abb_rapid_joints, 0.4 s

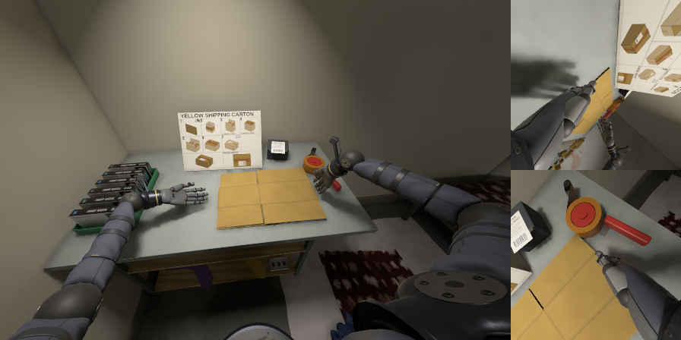R joints 32 72 -41 94 -102 56 -71, 557 -402 871, 38 73 -57, 23 -67 -71, 28, tips 56 104 75, 26 141 100, 5 153 102, -18 145 97, -40 120 88. L joints 46 14 -29 46 107 -70 73, 661 38 904, -1 -93 37, -30 36 88, 28, tips 55 -104 74, 26 -141 101, 5 -153 102, -18 -145 97, -40 -121 88. Torso joints 678. Base. Head -19 41. Camera 130 -28 1397, 71 -24 -66, -33 -95 0
T_ROB_R: MoveAbsJ [32.3,71.9,-41.0,93.5,-101.7,55.9,-70.6], vmax, fine, tool0;
T_ROB_R: g_MoveTo 28.3;
T_ROB_R: Set_thumb [55.5,103.7,74.8];
T_ROB_R: Set_index [26.1,140.7,100.5];
T_ROB_R: Set_middle [4.7,153.2,102.0];
T_ROB_R: Set_ring [-17.9,145.0,97.3];
T_ROB_R: Set_little [-39.7,120.5,88.4];
T_ROB_L: MoveAbsJ [45.6,14.2,-29.1,45.7,107.2,-69.7,72.6], vmax, fine, tool0;
T_ROB_L: g_MoveTo 28.3;
T_ROB_L: Set_thumb [55.4,-103.7,74.2];
T_ROB_L: Set_index [26.2,-140.7,100.5];
T_ROB_L: Set_middle [4.8,-153.2,101.5];
T_ROB_L: Set_ring [-17.9,-145.0,97.1];
T_ROB_L: Set_little [-39.7,-121.1,87.6];
Set_torso [677.7];
Set_base [0.0,0.0,0.0];
Set_head [-19.0,41.4];

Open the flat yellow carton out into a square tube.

T_ROB_R: MoveAbsJ [31.4,70.8,-41.6,92.3,-102.6,54.4,-71.0], vmax, fine, tool0;
T_ROB_R: g_MoveTo 28.8;
T_ROB_R: Set_thumb [55.6,104.1,75.1];
T_ROB_R: Set_index [26.8,142.7,97.8];
T_ROB_R: Set_middle [4.8,153.2,102.0];
T_ROB_R: Set_ring [-17.6,144.5,98.1];
T_ROB_R: Set_little [-39.6,122.3,85.5];
T_ROB_L: MoveAbsJ [46.0,12.9,-28.8,41.6,107.3,-70.2,69.4], vmax, fine, tool0;
T_ROB_L: g_MoveTo 28.4;
T_ROB_L: Set_thumb [55.3,-103.9,74.3];
T_ROB_L: Set_index [26.8,-142.7,97.8];
T_ROB_L: Set_middle [4.9,-153.3,101.5];
T_ROB_L: Set_ring [-18.1,-144.8,97.1];
T_ROB_L: Set_little [-39.7,-122.3,85.5];
Set_base [-0.1,0.0,0.0];
